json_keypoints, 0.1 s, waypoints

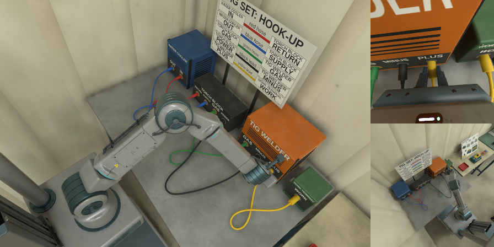R 651 -319 922, 61 -7 -79, -12 -99 0, 21. Base. Camera 80 -389 1852, 41 41 -81, 75 -66 5
{"arm": {"points": [578.1, -310.8, 1017.1, 653.2, -299.0, 922.0, 648.3, -339.5, 921.9]}, "base": [0.0, 0.0, 0.000]}

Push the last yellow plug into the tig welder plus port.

{"arm": {"points": [585.2, -311.5, 1015.8, 660.2, -309.7, 921.7, 657.9, -329.6, 921.5]}, "base": [0.5, 0.0, 0.000]}
